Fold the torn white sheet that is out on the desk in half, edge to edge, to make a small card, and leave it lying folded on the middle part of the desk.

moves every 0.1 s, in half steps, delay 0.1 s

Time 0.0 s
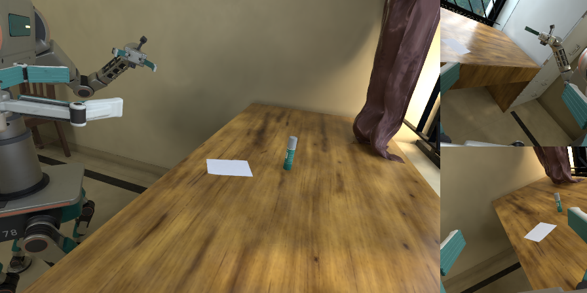C524 R448520343559507580579516440144e337555310 L412524509535507407413465465144e319567570

hold
R506502506498498500500
R515506513494496500500
R534516530484490503500
R553524549476484503500
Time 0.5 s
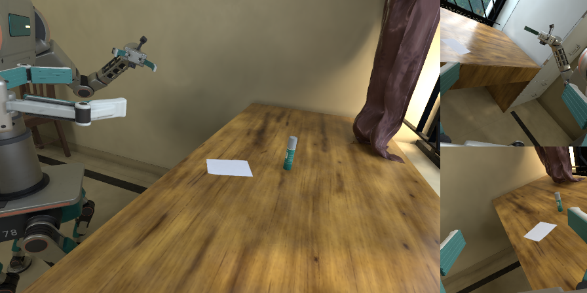C524 R449520344558509581580515441144e338555309 L412524509535507407413465465144e319567570

R572534568466480506500
R583538577462478506500
R589542581458476507500
R589542583458476507500
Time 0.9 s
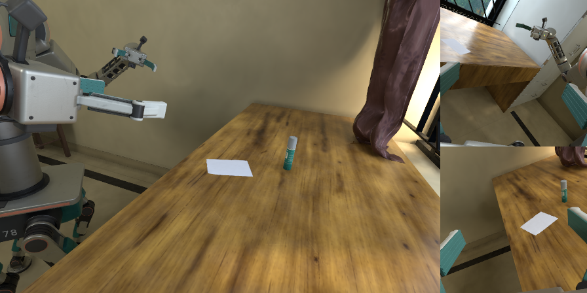C524 R461526355548525584586508449144e351547302 L412524509535507407413465465144e319567570

R591542583458474507500
R591542583456476507500
R591542583456476507500
R591542583456476505500
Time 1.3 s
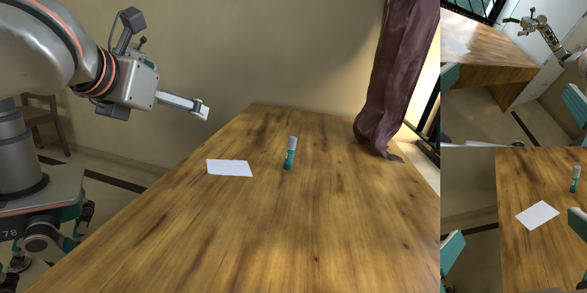C524 R476533369534546582592501462144e373530296 L412524509535507407413465465144e318567570

R589542581458476505500
R589540575458476505500
R589538573460478504500e645316583
R591540575458478505500e647342617
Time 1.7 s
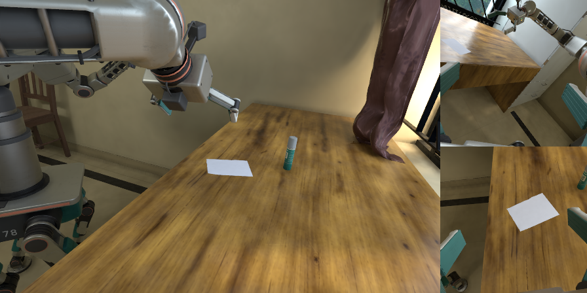C524 R490539382520566573597497477144e397502299 L412524509535507407413465465144e318567570

R589544579458476505500
R585548583460476504500
R571558578462476504500
R552574569464478504500
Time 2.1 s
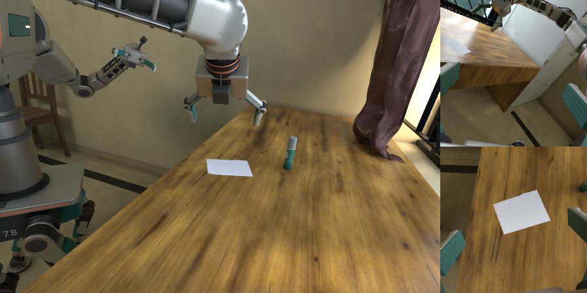C524 R504546394508581558600496491144e420479320 L412524509535507407413465465144e319567570

R531588556466478504500
R515598543468482504500
R504592532472484504500
R499574522480488501500
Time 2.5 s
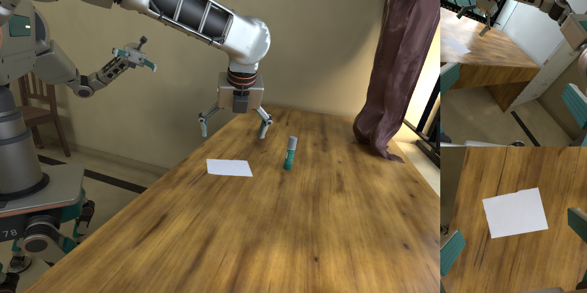C524 R510560403499591542600499504144e434477342 L412525509535507407413465465144e318567570

R499550514486492501500
hold
hold
hold
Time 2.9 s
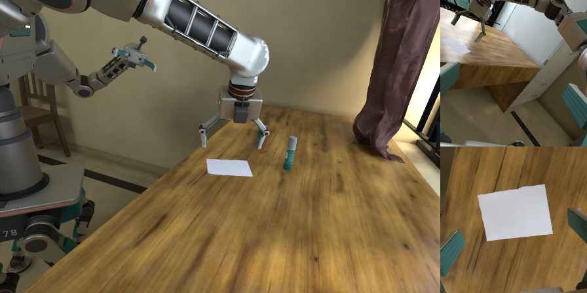C524 R509568405497594534600500509144e439479350 L412524509535507407413465465144e319567570

hold
R500516506500500500460
R499534512500500500460
R499558520500502500460
R498570526500502500460
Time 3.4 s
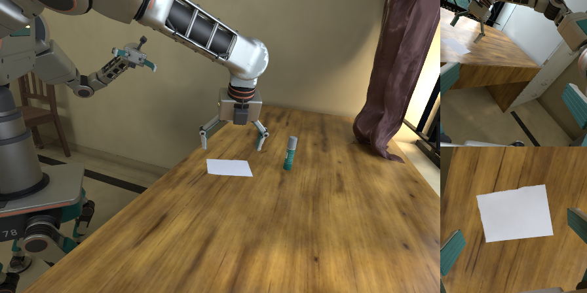C524 R509570406497594534600500509137e439480351 L411524509535507407413465465144e319567570

R497564524502502500478
R499552520
R501534510
R500522504
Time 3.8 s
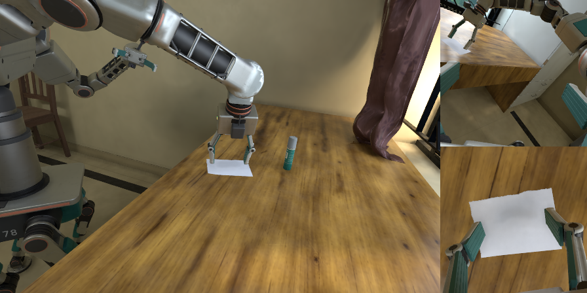C524 R509581409497594534600500508092e441485354 L412525509535507407413465465144e319567570

R500512502
hold
hold
hold
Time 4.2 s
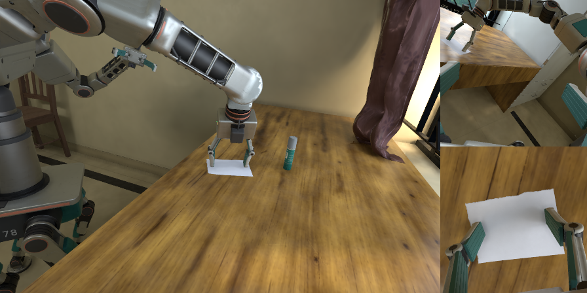C524 R509583410497594535600500507092e442487355 L411524509535507407413465465144e319567570

R500502500498500500490
R500502500498500500490
R500502500500498500490
hold
R498504498500500500490
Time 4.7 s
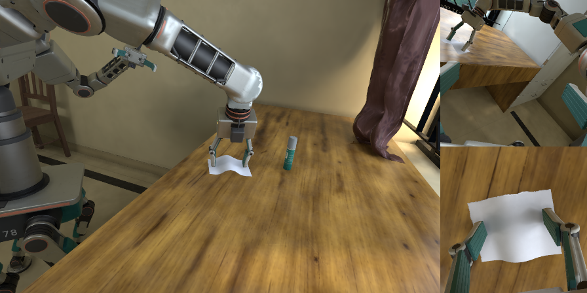C524 R509583410497594534600500507086e442486355 L411525509535507407413465465144e318567570

R498504498500500500490
R498506498498500500490
R500506498500500500490
R500506498500500500490
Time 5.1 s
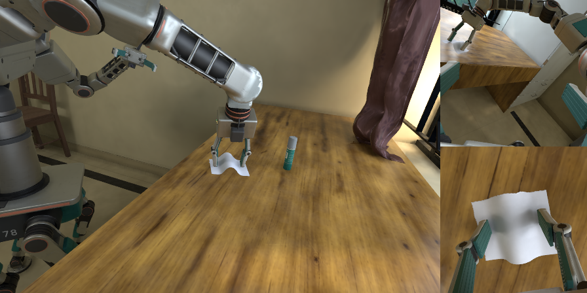C524 R509583410497594535600500508072e442486355 L411525509535507407413465465144e318567570

hold
R500508498500500500490
R500508498498500500490
R500508498498500500490
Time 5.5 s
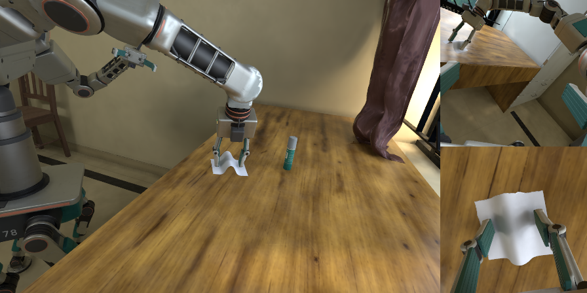C524 R509582410497594535600500508063e442486355 L411524509535507407413465465144e318567570

R500508498498500500490
R500508498500500500490
hold
R498508498500500500497
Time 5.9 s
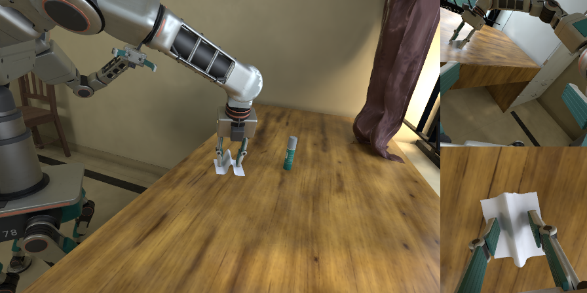C524 R509582410498594534600500508043e442486355 L411524509535507407413465465144e318567570

hold
hold
R500498498
R500486498e498496494
R500476500e496490492
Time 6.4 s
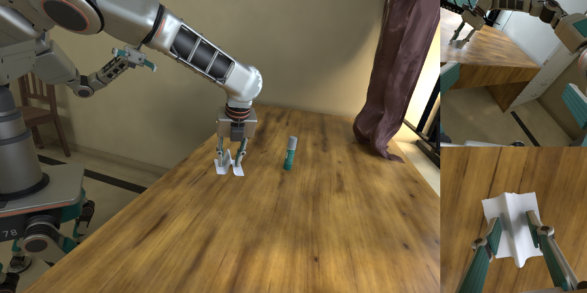C524 R509582410498594534600500507040e441486355 L411525509535507407413465465144e319567570

R500468500
R498476500
hold
hold
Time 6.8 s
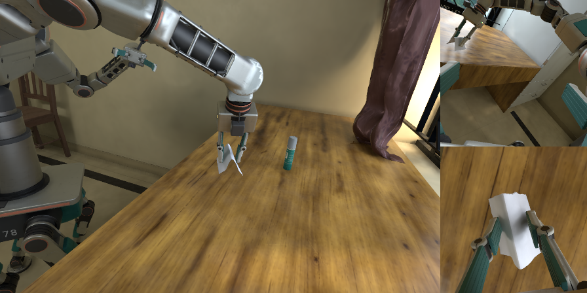C524 R509579410498594534600500508040e441484354 L411524509535507407413465465144e319567570

hold
R500498500500500500490
R502496500500498500490
R500496500502496494490
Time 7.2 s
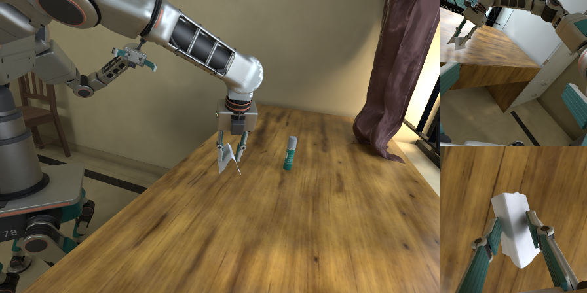C524 R509578410498594534600500508040e441484353 L411524509535507407413465465144e318567570

R500494500503492486490
R496492498507488476490
R496490498508484467490
R494490496510482461490
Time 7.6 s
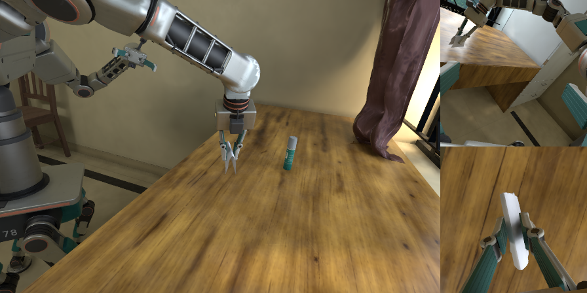C524 R509577410502593536599493511020e439482350 L412524509535507407413465465144e318567570

R492494498512480459495
R492498496511478457495
R490504497513478457495
R490508497511478457500
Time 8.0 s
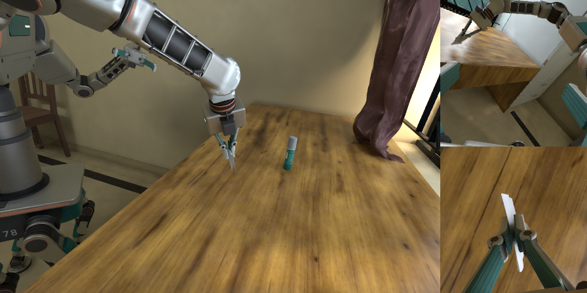C524 R508576409519589542593470521002e434481338 L411524509535507407413465465144e318567570

R488508497512480459500
R486510495512482463500
R484514493510484467500
R477520491508486473500
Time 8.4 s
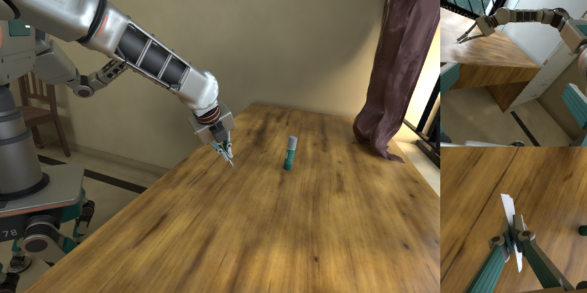C524 R506577409533580550581448528002e428484328 L412524509535507407413465465144e318567570

R473522490505490482500
R475520489503494488500
R479516491504496492500
R488512495
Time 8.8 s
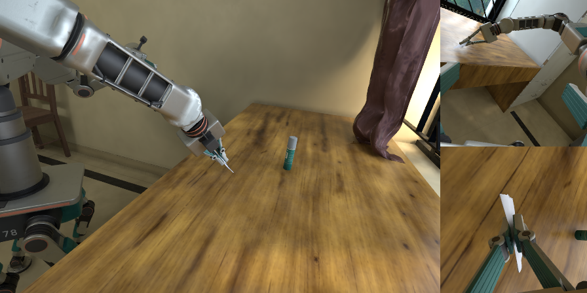C524 R503580407539574555572438531002e424488322 L412524509535507407413465465144e318567570

hold
hold
hold
R498496500496502504540
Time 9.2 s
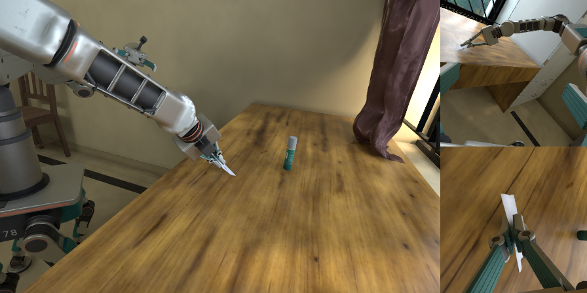C524 R501582406541572557570436531002e423489320 L412524509535507407413465465144e318567570

R496492498491504509540e507472514
R496484498487508511540e511458523
R496484496483510515540e514452529
R496482494481512519529e516446537
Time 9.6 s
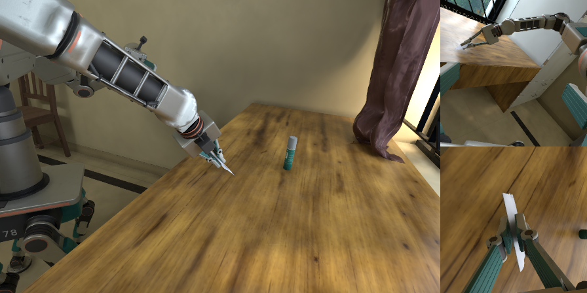C524 R500580406539575553573439532018e424486322 L412525509535507407413465465144e319567570

R494486492477514523500
R498482494475516526500
R498482496472516528500
R496482496470518530500
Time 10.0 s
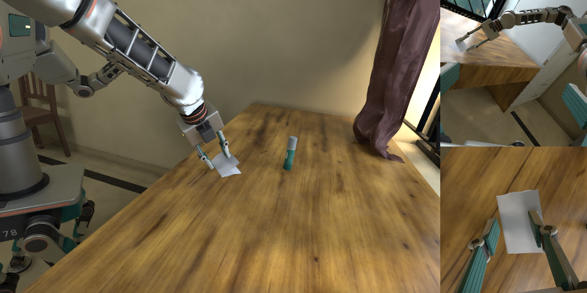C524 R500578405533585542581452533046e427477329 L412524509535507407413465465144e319567570

R496484496470518530500
R494482496472518530500
R494482496472518530500
R494482496472518530500
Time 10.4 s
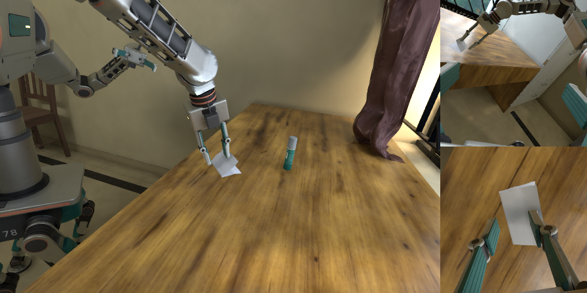C524 R499575405523594526590469531046e431469341 L412525509535507407413465465144e319567570

R496482498470516530500e527488581
R496482498473516526500e524504569
R496486498477518523500e523516553
R496490498485534517500e514516529
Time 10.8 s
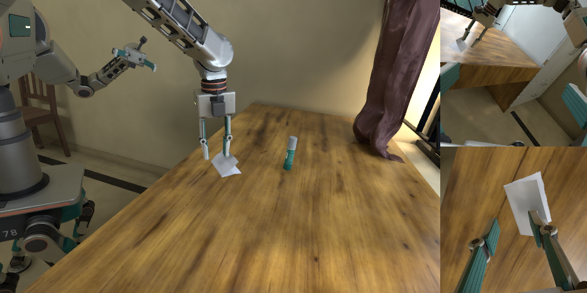C524 R498572404508599509596490525046e436466354 L411525509535507407413465465144e319567570

R498496498492554508500e511514515
R498498500498578504500
R500502500500594500500
R500500502500606500500e500502498
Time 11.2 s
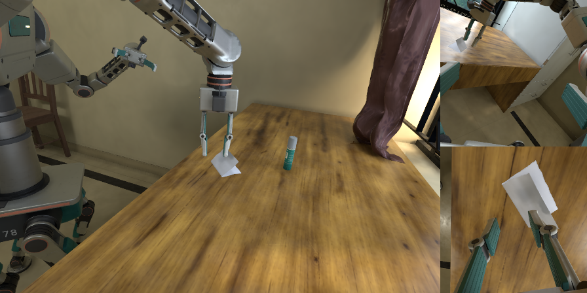C524 R498571404500600500600500498046e438468358 L411525509535507407413465465144e319567570

R500498500500610500500
R500500500500612500500e500504496
R502502500500610500500
R500500500500596500500
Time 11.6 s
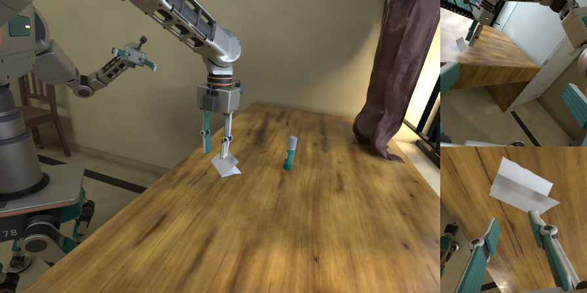C524 R498571404500600500585500448046e438468358 L411524509535507407413465465144e319567570

R500500500500578500500
R500498500500550500500
R500500500
hold
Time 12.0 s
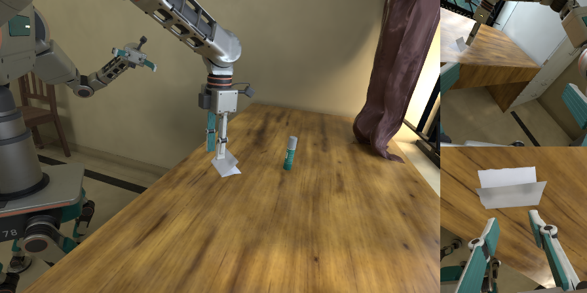C524 R498571404500600500548500412046e438468358 L411524509535507407413465465144e318567570

hold
hold
hold
R502510502500502500460
R506518504500504500460
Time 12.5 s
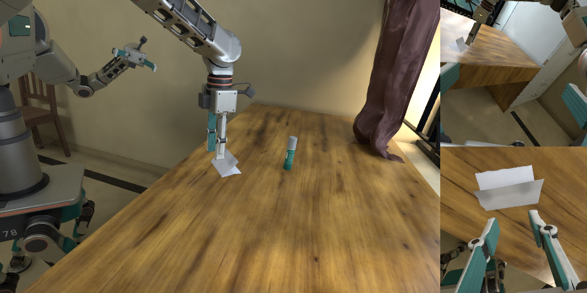C524 R498571404500600500542500409046e438468358 L412524509535507407413465465144e318567570

R510534505500506500460
R512542507500508500467
R510548507
R510544505500506500500
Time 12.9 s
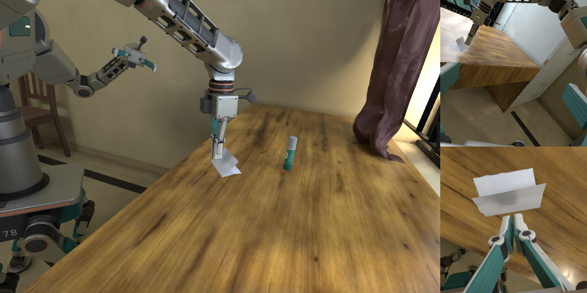C524 R499575404500600500539500408003e439470360 L412525509535507407413465465144e318567570

R506538504
R502534502
R500526502
R500520500
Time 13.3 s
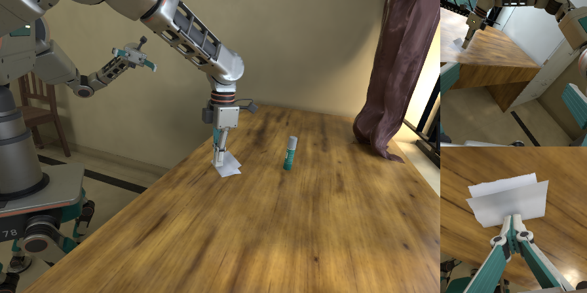C524 R500582405500600500536500407000e441475363 L412524509535507407413465465144e318567570

R500512500
hold
hold
hold
R500504500500500500540
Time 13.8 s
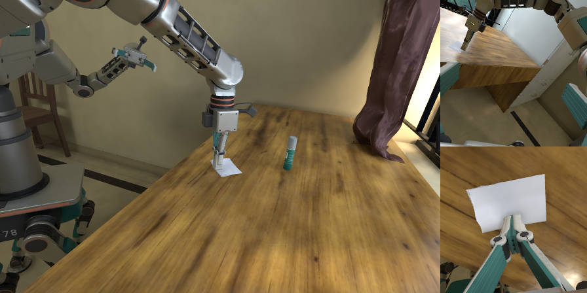C524 R501584405500600500536500407000e441476363 L411524509535507407413465465144e318567570

R500504500500500500540
R500502500500500500540
R500502500500500500540
R500506498500500500540
R498508498500500500540
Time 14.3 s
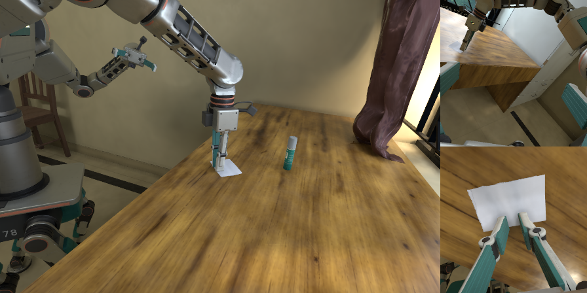C524 R501583406500600500536500407022e441475363 L411524509535507407413465465144e318567570

R498506498500500500529
hold
hold
hold
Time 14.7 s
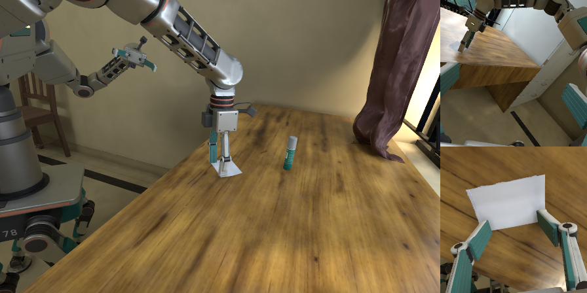C524 R500584405500600500536500407079e441476363 L412525509535507407413465465144e318567570

hold
R498492498
R496478496500500498500e493486486
R492456496500500494500e482468471
